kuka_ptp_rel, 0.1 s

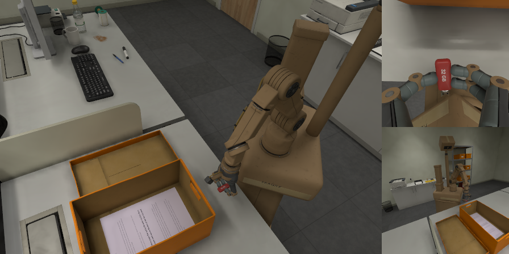R joints 37 26 129 -6 26 87, 260 -150 125, 3 -2 -100, -66 -75 -1, 14, tips 0 -16 108, 10 12 109, -10 12 109. Torso joints 450. Camera 765 -175 928, -68 -15 -72, -27 96 6

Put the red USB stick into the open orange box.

PTP_REL {A1 0.64, A2 -0.85, A3 -4.57, A4 -1.62, A5 5.32, A6 -3.73}
GRIP(0.0)
